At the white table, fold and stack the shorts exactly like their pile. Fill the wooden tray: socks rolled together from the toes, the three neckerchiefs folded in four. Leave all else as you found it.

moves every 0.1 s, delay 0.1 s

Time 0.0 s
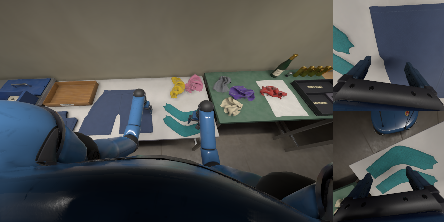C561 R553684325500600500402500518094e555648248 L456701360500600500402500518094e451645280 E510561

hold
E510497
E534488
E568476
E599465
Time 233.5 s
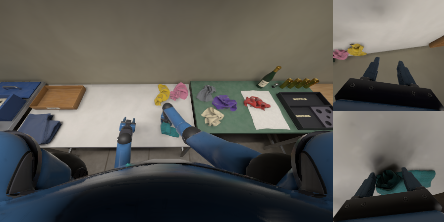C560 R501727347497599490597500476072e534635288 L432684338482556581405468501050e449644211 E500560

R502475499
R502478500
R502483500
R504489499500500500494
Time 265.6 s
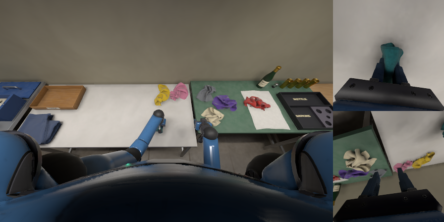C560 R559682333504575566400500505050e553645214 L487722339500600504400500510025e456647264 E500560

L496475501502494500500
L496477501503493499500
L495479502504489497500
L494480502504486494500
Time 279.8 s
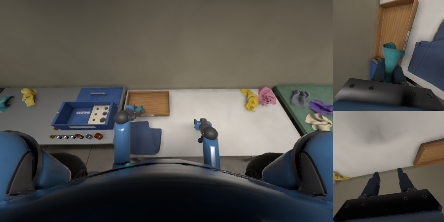C560 R560682333504575566400500505050e553645214 L445669350501574567500567426022e447649235 E500560

hold
hold
hold
hold
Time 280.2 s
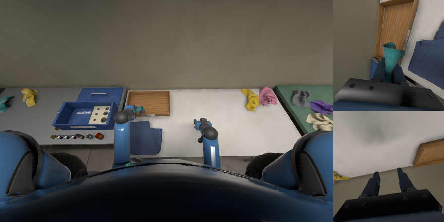C560 R559682333504575566400500505050e552645214 L444669350501574567500567426022e447649235 E500560

hold
hold
R500503500 L500503500
R500509500e500509500 L501509500e500509500
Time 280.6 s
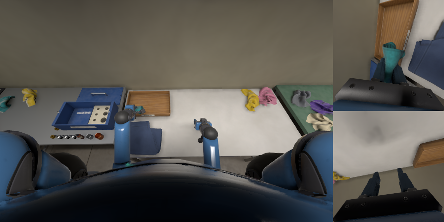C560 R559682333504575566400500505050e553645214 L444670350501574567500567426022e447649235 E500560

R501517500e500518500 L501516500e500518500
R500523500e500522500 L500522500e500522500
R500525500e500521499 L499525500e500521499
R500523500e500521499 L499524500e500521499
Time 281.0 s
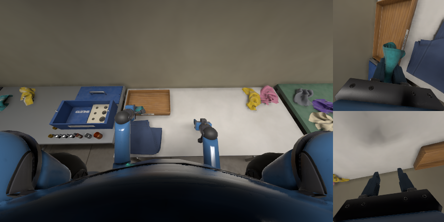C560 R559684333504575566400500505050e553646214 L444670351501574567500567426022e447650234 E500560

R500521500e500521500 L500521500e500521500
R500520500e500521500 L500520500e500521500
R500520500e500521500 L500520499e500521500
R500517500e500521500 L500517499e500521501
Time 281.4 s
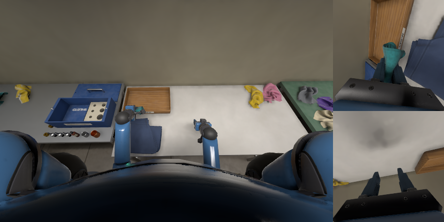C560 R559684333504575566400500505050e553646214 L444671351501574567500567426022e447650234 E500560

R500511500e500518500 L500511500e500519502
hold
hold
L500500500
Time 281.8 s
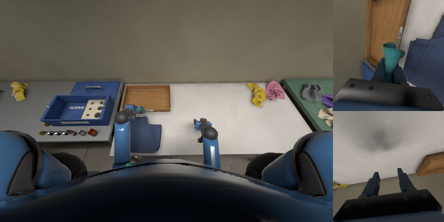C560 R559682333504575566400500505050e553645214 L444669350501574567500567426022e447649235 E500560

R500501499
hold
hold
hold
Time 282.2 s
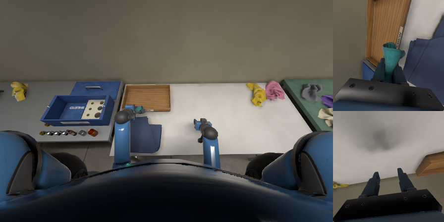C560 R559682333504575566400500505050e553645214 L444669350501574567500567426022e447649235 E500560

L499500503
L497501508
L494501515499500500500
L491502521
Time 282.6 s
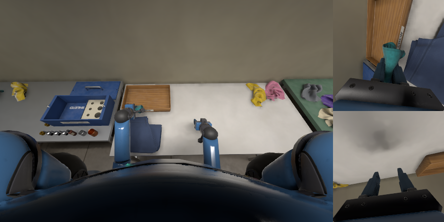C560 R559682333504575566400500505050e553645214 L443670354501575566500566425022e447649239 E500560

L489503527
L488503530499499500500
L487503534
L486504536
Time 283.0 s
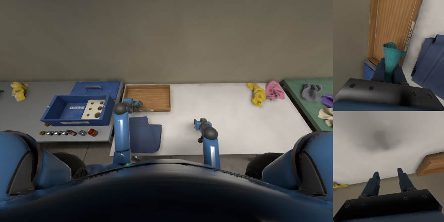C560 R559682333504575566400500505050e553645214 L438671367500576565500565424022e446649252 E500560

L486505538
L486505538
L487505537499500500500
L488505535
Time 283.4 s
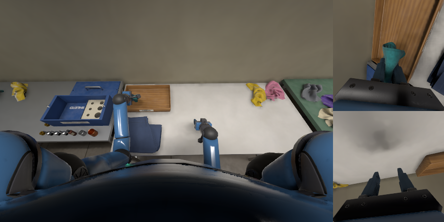C560 R559682333504575566400500505050e553645214 L432674382500576565500565424022e444647264 E500560

L490506532
L492507529500499500500
L494510527
L495513526
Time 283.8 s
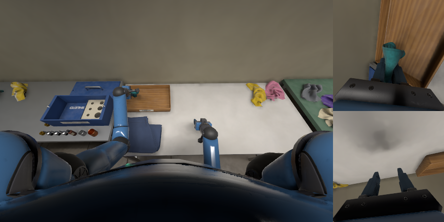C560 R559682333504575566400500505050e553645214 L428677398500576564500564424022e441641281 E500560

L496517525
L497520525
L498523523
L498523520
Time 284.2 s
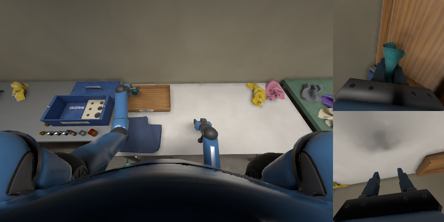C560 R559682333504575566400500505050e553645214 L427685408500576564500564424022e439637289 E500560

L499521514500500500500
L499519509
L500516503
L500512500
